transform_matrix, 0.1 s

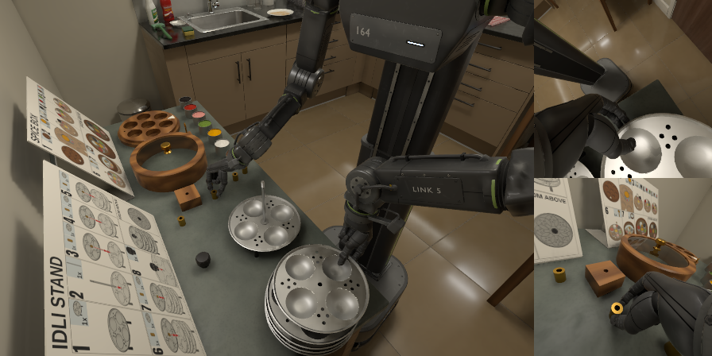R 435 -275 20, 39 11 -91, 27 -96 0, 5, tips 13 25 105, 13 49 105, 5 37 57, -8 33 52, -17 33 46. L 387 142 70, 67 -2 -74, 74 -2 67, 23, tips 13 -23 104, 20 -58 105, 5 -58 106, -8 -34 56, -18 -33 50. Base. Camera 746 297 632, -50 -55 -67, -72 69 -2
right matrix: 0.880 0.270 0.391 0.435 0.248 -0.963 0.108 -0.275 0.405 0.002 -0.914 0.020; gripper: 0.005; thumb: 0.013 0.025 0.105; index: 0.013 0.049 0.105; middle: 0.005 0.037 0.057; ring: -0.008 0.033 0.052; little: -0.017 0.033 0.046
left matrix: 0.026 0.742 0.669 0.387 1.000 -0.021 -0.016 0.142 0.002 0.670 -0.743 0.070; gripper: 0.023; thumb: 0.013 -0.023 0.104; index: 0.020 -0.058 0.105; middle: 0.005 -0.058 0.106; ring: -0.008 -0.034 0.056; little: -0.018 -0.033 0.050
base: 0.000 0.000 0.000

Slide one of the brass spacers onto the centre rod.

right gripper: 0.000; thumb: 0.015 0.043 0.099; index: 0.016 0.032 0.098; middle: 0.005 0.037 0.055; ring: -0.008 0.033 0.050; little: -0.018 0.033 0.045
left matrix: 0.025 0.696 0.718 0.393 1.000 -0.018 -0.018 0.141 0.000 0.718 -0.696 0.071; gripper: 0.026; thumb: 0.013 -0.021 0.105; ring: -0.009 -0.034 0.056; little: -0.017 -0.032 0.050
